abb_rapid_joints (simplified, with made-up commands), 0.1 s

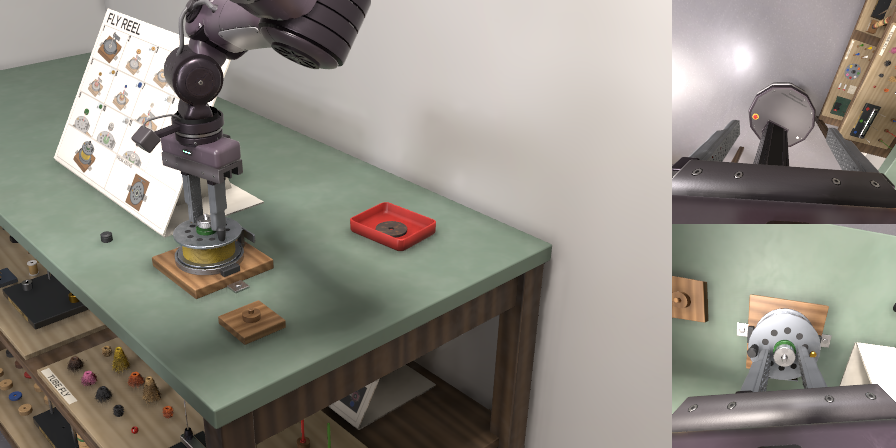R joints -3 55 -10 90 -76 -35 150, 361 -416 84, 0 0 -100, 89 46 0, 34. L joints -27 17 -24 135 12 -104 42, 271 141 191, 0 0 -100, 42 -91 0, 110. Torso joints 931. Base. Camera -707 -124 623, 81 -37 -45, -43 -90 -2
T_ROB_R: MoveAbsJ [-3.2,54.5,-9.9,89.5,-75.7,-35.4,149.9], v10, fine, tool0;
T_ROB_R: g_MoveTo 34.1;
T_ROB_L: MoveAbsJ [-27.1,16.7,-24.2,134.9,12.4,-103.5,41.8], v10, fine, tool0;
T_ROB_L: g_MoveTo 110.0;
Set_torso [930.8];
Set_base [0.0,0.0,0.0];

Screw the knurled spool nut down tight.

T_ROB_R: MoveAbsJ [-2.8,55.2,-10.9,89.6,-75.3,-34.7,144.8], v40, fine, tool0;
